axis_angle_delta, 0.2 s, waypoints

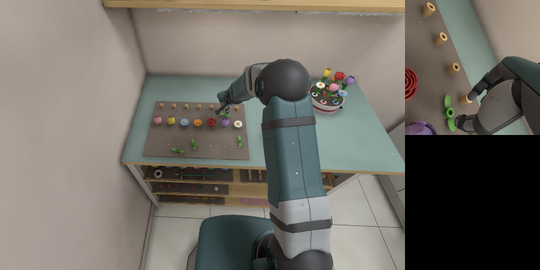R 682 165 64, 10 -18 -98, 87 50 0, 17, tips 15 24 124, 15 69 125, 7 44 74. Camera 11 183 790, 56 8 -82, 14 -99 0

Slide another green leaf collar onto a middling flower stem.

position: 0.0 -0.2 -2.0; rotation: 0.98 -0.01 0.19 0.1; thumb: 0.0 0.0 0.0; index: 0.0 0.0 0.0
